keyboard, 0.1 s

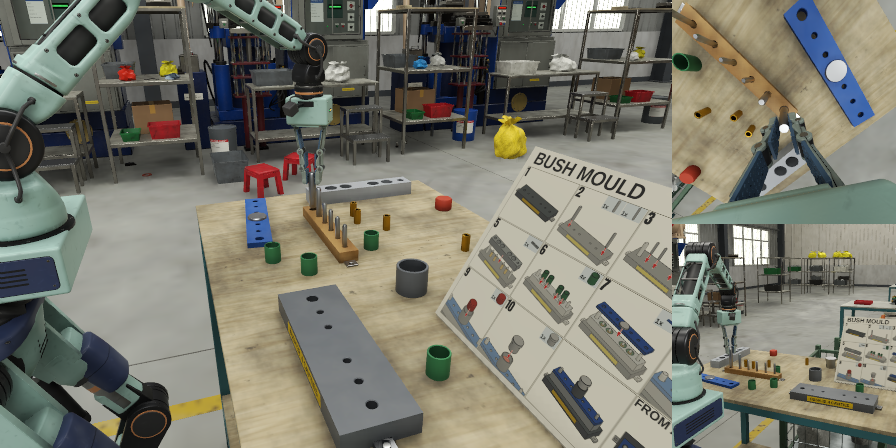R -61 319 1090, 0 100 1, -98 0 20, 17. Base. Camera 431, 0 38 93, 100 1 0

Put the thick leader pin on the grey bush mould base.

> r21 s7 x8
